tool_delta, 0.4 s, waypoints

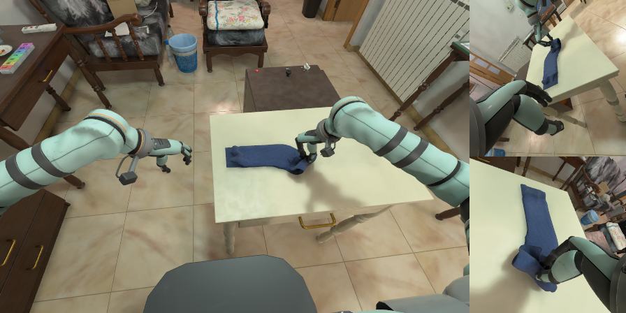R 223 505 335, 18 96 -22, -62 29 73, 5, tips 13 24 106, 18 42 105, 3 41 107. L -150 458 275, 0 100 0, -84 0 -54, 40, tips 12 -13 105, 18 -66 106, 3 -66 105. Base. Head -6 49. Camera 1354, 1 83 55, 100 -1 0

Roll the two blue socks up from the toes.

R501548501551484474495t505540480i496475486m501486491 L501500499500500500501t500500501i500500500m500500500 B500501500
